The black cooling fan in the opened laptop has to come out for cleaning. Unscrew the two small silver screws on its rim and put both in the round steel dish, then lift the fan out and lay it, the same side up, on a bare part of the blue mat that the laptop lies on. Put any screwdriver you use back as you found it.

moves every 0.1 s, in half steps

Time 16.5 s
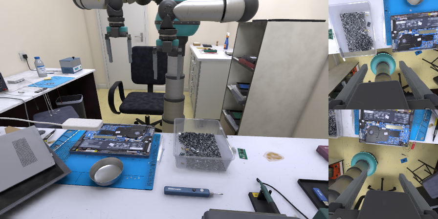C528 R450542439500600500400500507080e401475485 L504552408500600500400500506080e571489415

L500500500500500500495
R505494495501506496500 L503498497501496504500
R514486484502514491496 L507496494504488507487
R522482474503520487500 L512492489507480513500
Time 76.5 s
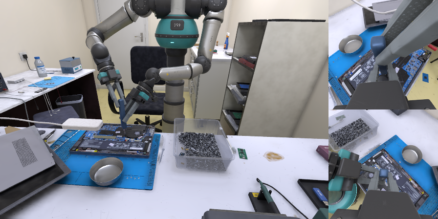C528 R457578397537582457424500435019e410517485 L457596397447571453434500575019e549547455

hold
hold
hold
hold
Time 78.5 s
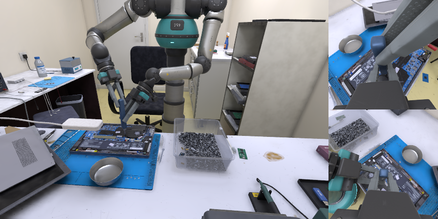C528 R457578397538582457424500435019e410517485 L457596397447571453434500575019e549547455

hold
hold
hold
hold
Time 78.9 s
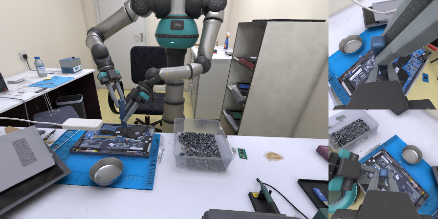C528 R457578397538582457424500435019e410517485 L457596397446571453434500575019e549547455

hold
hold
hold
hold
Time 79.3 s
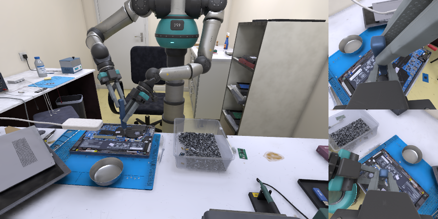C528 R457578397537582457424500435019e410517485 L457596397446570453434500575019e549547455

hold
hold
hold
hold
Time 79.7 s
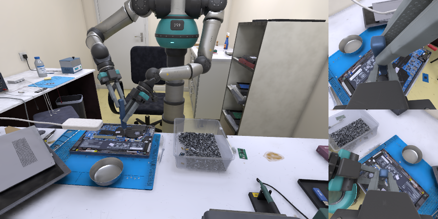C528 R457578397537582457424500435019e410517485 L457596397446571453434500575019e549547455

hold
hold
hold
R500500500
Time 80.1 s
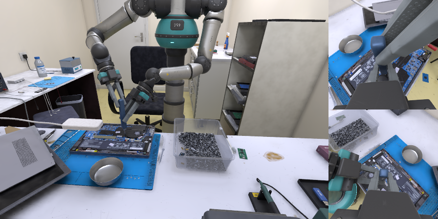C528 R457578397538582457424500435019e410517485 L457596397447571453434500575019e549547455

hold
hold
hold
hold
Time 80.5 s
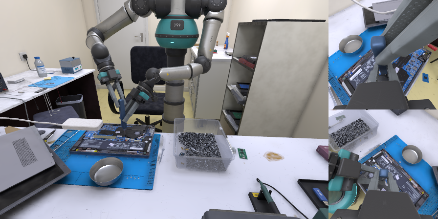C528 R457578397537582457424500435019e410517485 L457596397446570453434500575019e549547455

hold
hold
hold
hold
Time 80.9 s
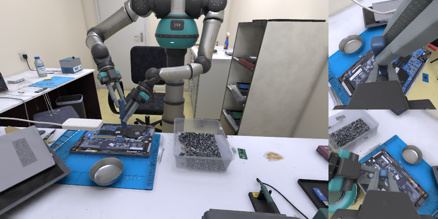C528 R457578397537582457424500435019e410518485 L457596397446570453434500575019e549547455

hold
hold
hold
hold
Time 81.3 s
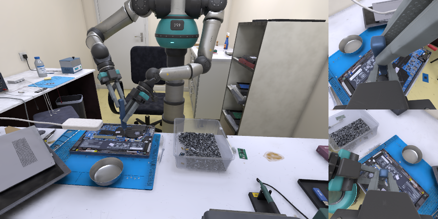C528 R457578397537582457424500435019e410517485 L457596397446570453434500575019e549547455

hold
hold
hold
hold
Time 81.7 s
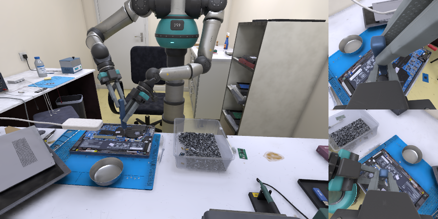C528 R457578397537582457424500435019e410518485 L457596397446570453434500575019e549547455

hold
hold
hold
hold
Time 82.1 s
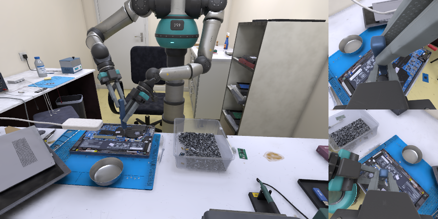C528 R457578397537582457424500435019e410517485 L457596397446570453434500575019e549547455

R498500500 L499500502
R497500503 L497500503
hold
hold
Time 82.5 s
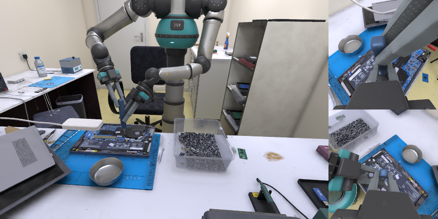C528 R456578397537582457424500435019e409517485 L457596397447571453434500575019e549547456

hold
hold
hold
hold
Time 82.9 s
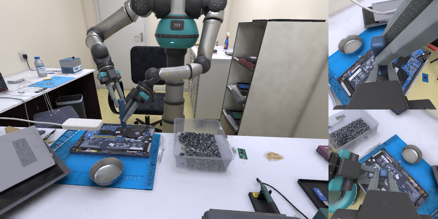C528 R456578397537582457424500435019e409517485 L457596397446570453434500575019e549547456

hold
hold
hold
hold
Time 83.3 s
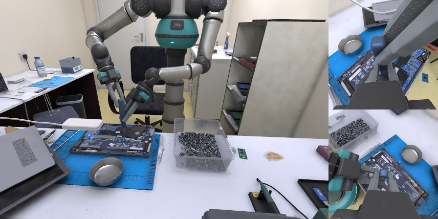C528 R456578397537582457424500435019e409517485 L457596397446570453434500575019e549547456

hold
hold
hold
hold
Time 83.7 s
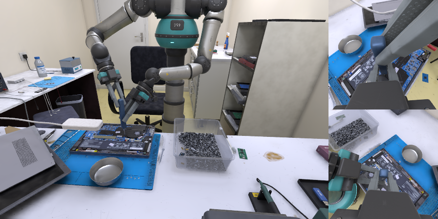C528 R456578397537582457424500435019e409517485 L457596397446570453434500575019e549547456

hold
hold
hold
hold
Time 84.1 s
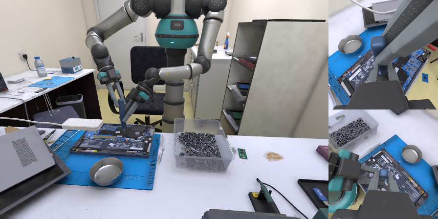C528 R456578397537582457424500435019e409517485 L457596397446570453434500575019e549547456

hold
hold
hold
hold
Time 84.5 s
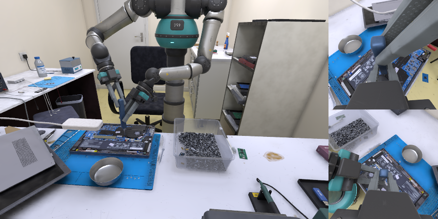C528 R456578397537582457424500435019e409517485 L457596397446570453434500575019e549547456

hold
hold
hold
hold
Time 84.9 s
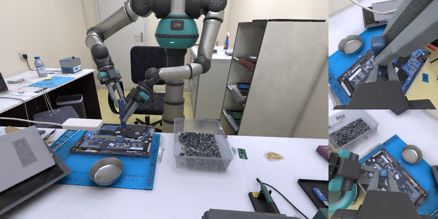C528 R456578397537582457424500435019e409517485 L457596397446570453434500575019e549547456

hold
hold
hold
hold
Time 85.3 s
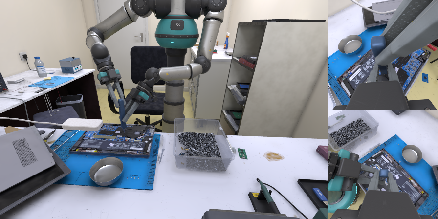C528 R456578397537582457424500435019e409517485 L457596397446570453434500575019e549547456

hold
hold
hold
hold
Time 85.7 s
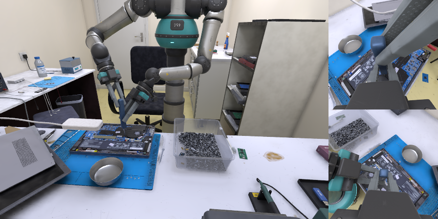C528 R456578397537582457424500435019e409517485 L457596397446570453434500575019e549547456

hold
hold
hold
L502502500
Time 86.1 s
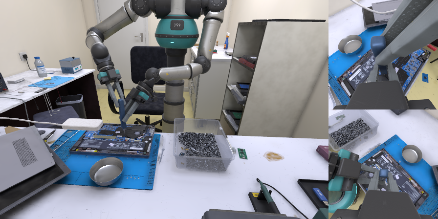C528 R456578397537582457424500435019e409517485 L457596397446570453434500575019e549547456

R502502500
hold
hold
hold
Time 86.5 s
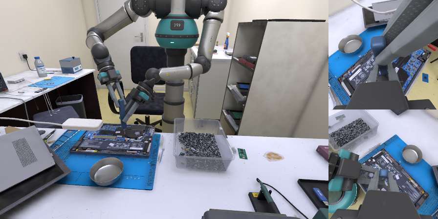C528 R456578397537582457424500435019e410517485 L457596397446570454434500575019e549547456

hold
hold
hold
hold
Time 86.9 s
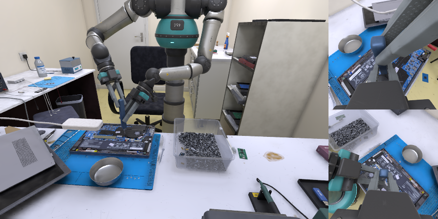C528 R456578397537582457424500435019e410517485 L457596397446570453434500575019e549547456

hold
hold
hold
hold
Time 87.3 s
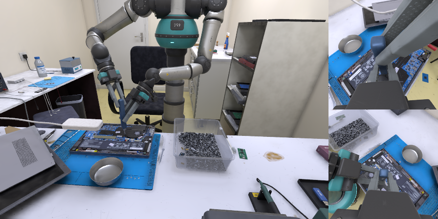C528 R456578397537582457424500435019e410517485 L457596397446570453434500575019e549547456

hold
hold
hold
hold
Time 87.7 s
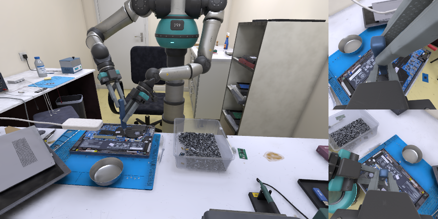C528 R457578397537582457424500435019e410517485 L457596397446571453434500575019e549547456

hold
hold
hold
hold
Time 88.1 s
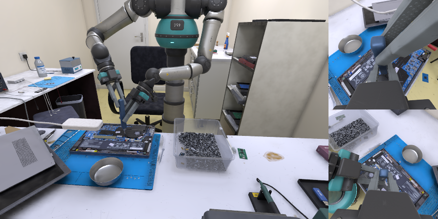C528 R457578397537582457424500435019e410517485 L457596397446570453434500575019e549547456

hold
hold
hold
hold
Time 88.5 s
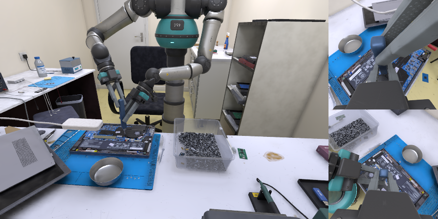C528 R457578397537582457424500435019e410517485 L457596397446570453434500575019e549547456

hold
hold
hold
hold
